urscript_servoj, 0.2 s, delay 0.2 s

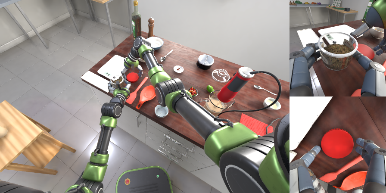R joints -11 54 42 40 -93 95, 728 -20 24, 0 0 -100, 17 -99 0, 88, tips 0 -53 145, 12 52 146, -12 52 146. L joints -19 -2 109 20 -32 81, 647 74 63, 94 19 -30, 19 -98 -1, 68, tips 0 42 145, 12 -43 146, -12 -44 147. Torso joints 633. Base. Head -9 56. Camera 105 -10 696, 55 -8 -83, -15 -99 0
servoj([-0.1950, 0.9407, 0.7246, 0.7029, -1.6254, 1.6494]) # right
rq_move(76) # right
set_thumb([0.000, -0.053, 0.145]) # right
set_index([0.012, 0.052, 0.146]) # right
set_middle([-0.012, 0.052, 0.146]) # right
servoj([-0.3362, -0.0405, 1.9023, 0.3558, -0.5556, 1.4090]) # left
rq_move(118) # left
set_thumb([0.000, 0.042, 0.145]) # left
set_index([0.012, -0.043, 0.146]) # left
set_middle([-0.012, -0.044, 0.147]) # left
set_torso([0.633])
set_base([0.000, 0.000, 0.0000])
set_head([-0.1488, 0.9790])

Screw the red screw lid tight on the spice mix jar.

servoj([-0.1947, 0.9376, 0.7126, 0.7024, -1.6128, 1.6383]) # right
rq_move(127) # right
set_thumb([0.000, -0.044, 0.145]) # right
set_index([0.012, 0.043, 0.146]) # right
set_middle([-0.012, 0.043, 0.146]) # right
servoj([-0.4300, -0.0322, 1.7848, -0.0548, -0.4052, 1.8121]) # left
rq_move(148) # left
set_thumb([0.000, 0.015, 0.139]) # left
set_index([0.012, -0.019, 0.143]) # left
set_middle([-0.012, -0.020, 0.144]) # left
set_base([0.000, 0.000, -0.0003])
